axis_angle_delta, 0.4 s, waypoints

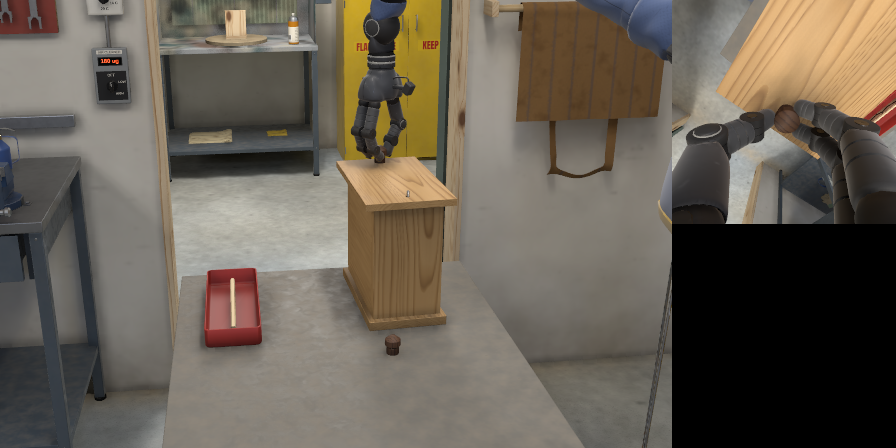R 718 -336 302, 0 1 -100, 65 76 1, 19, tips 0 -21 176, 15 21 178, -15 21 177. Base. Camera 668 1509 797, 8 -94 -34, -100 -8 -1

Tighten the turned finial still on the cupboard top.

position: -0.1 0.1 0.0; rotation: 0.00 0.02 -1.00 44.7; gripper: 0.4; thumb: 0.0 1.0 -0.3; index: 0.0 -0.8 -0.3; middle: 0.0 -0.5 -0.1
base: 0.0 0.0 0.0
